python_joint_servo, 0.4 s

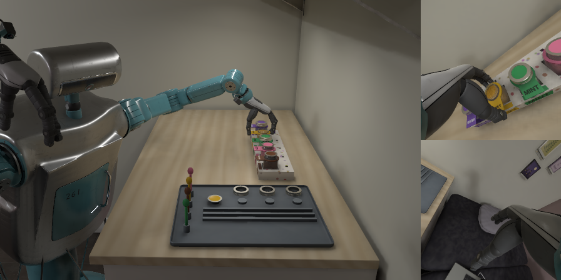R joints 170 60 -79 100 106 -115 45, 444 -314 360, 0 0 -100, 100 0 0, 96, tips 15 -12 123, 21 106 124, 4 106 125. L joints 146 104 -100 103 65 -81 34, 481 625 69, 1 1 -100, -79 -61 -1, 71, tips 15 -3 124, 24 -90 125, 6 -90 125. Torso joints 56. Base. Camera 984 -692 566, -45 82 -36, 88 48 0
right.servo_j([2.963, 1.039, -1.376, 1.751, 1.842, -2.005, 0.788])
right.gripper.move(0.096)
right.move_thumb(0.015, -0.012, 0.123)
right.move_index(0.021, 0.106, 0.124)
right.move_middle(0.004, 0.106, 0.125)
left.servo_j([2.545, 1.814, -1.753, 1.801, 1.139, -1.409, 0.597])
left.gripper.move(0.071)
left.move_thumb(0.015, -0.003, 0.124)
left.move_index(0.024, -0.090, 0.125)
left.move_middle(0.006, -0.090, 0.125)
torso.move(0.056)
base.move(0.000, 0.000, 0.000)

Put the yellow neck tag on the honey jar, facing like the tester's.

left.servo_j([2.545, 1.815, -1.752, 1.802, 1.139, -1.409, 0.597])
left.gripper.move(0.077)
left.move_thumb(0.015, 0.000, 0.124)
left.move_index(0.024, -0.093, 0.125)
left.move_middle(0.006, -0.093, 0.125)
